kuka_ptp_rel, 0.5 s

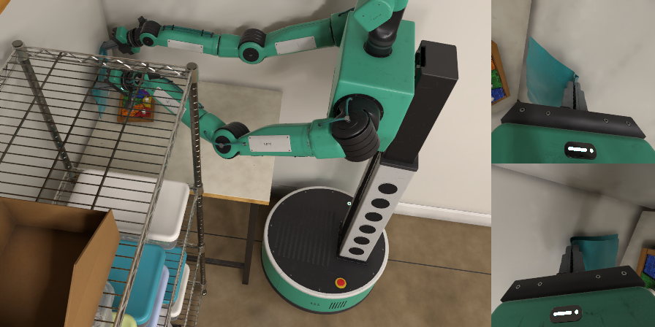R joints 65 -5 2 27 -8 -30 76, 1001 -180 207, 89 3 -45, -42 -33 -84, 3. L joints 59 -7 -33 43 -9 -41 148, 943 20 203, 90 -5 -43, 43 31 85, 2. Torso joints 696. Base. Camera 228 1130 1416, 9 -59 -80, -97 -22 5

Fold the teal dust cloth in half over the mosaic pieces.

R: GRIP(5.5)
L: GRIP(4.4)
